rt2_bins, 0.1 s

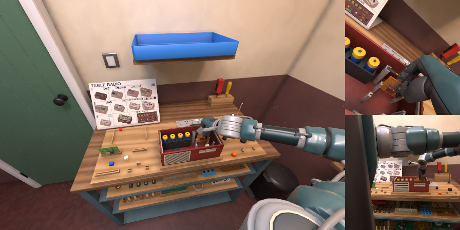R 425 -412 131, 15 -4 -99, 93 -33 15, 0, tips 16 42 123, 24 52 125, 6 52 124, -10 43 56, -22 42 51. Base. Head -31 40. Camera 124 -49 627, 66 -39 -64, -51 -86 0

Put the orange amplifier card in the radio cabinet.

0 127 128 126 128 128 128 255 128 128 128 128 128 128 128 128 128 128 128 128 128 128 128 128 128 128 128 128
